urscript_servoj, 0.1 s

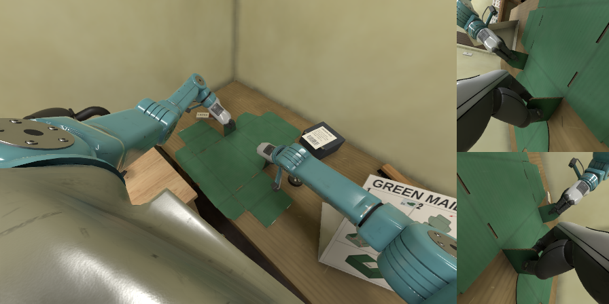R joints 63 -9 -93 55 37 -35 -5, 510 165 50, 46 -8 -89, 17 99 0, 0, tips 17 39 124, 20 52 126, 6 44 64. L joints 48 31 -4 33 71 -84 -139, 551 394 50, 46 -9 -88, 17 98 -1, 0, tips 16 -40 124, 17 -52 125, 6 -44 67. Torso joints 370. Base. Head 38 53. Camera 105 46 618, 47 37 -80, 62 -78 0
servoj([1.1040, -0.1632, -1.6234, 0.9631, 0.6426, -0.6042, -0.0807]) # right
rq_move(255) # right
set_thumb([0.017, 0.039, 0.124]) # right
set_index([0.020, 0.052, 0.126]) # right
set_middle([0.006, 0.044, 0.064]) # right
servoj([0.8428, 0.5362, -0.0779, 0.5718, 1.2413, -1.4736, -2.4320]) # left
rq_move(255) # left
set_thumb([0.016, -0.040, 0.124]) # left
set_index([0.017, -0.052, 0.125]) # left
set_middle([0.006, -0.044, 0.067]) # left
set_torso([0.370])
set_base([0.000, 0.000, 0.0000])
set_head([0.6701, 0.9297])

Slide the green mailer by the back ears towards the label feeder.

servoj([1.1041, -0.1601, -1.6209, 0.9582, 0.6469, -0.6006, -0.0840]) # right
set_thumb([0.017, 0.057, 0.117]) # right
set_index([0.020, 0.034, 0.118]) # right
set_middle([0.006, 0.045, 0.062]) # right
servoj([0.8687, 0.5297, -0.0871, 0.5350, 1.2319, -1.4689, -2.4476]) # left
set_thumb([0.017, -0.057, 0.117]) # left
set_index([0.019, -0.037, 0.119]) # left
set_middle([0.006, -0.044, 0.064]) # left
set_base([0.000, 0.000, 0.0002])
set_head([0.6686, 0.9296])
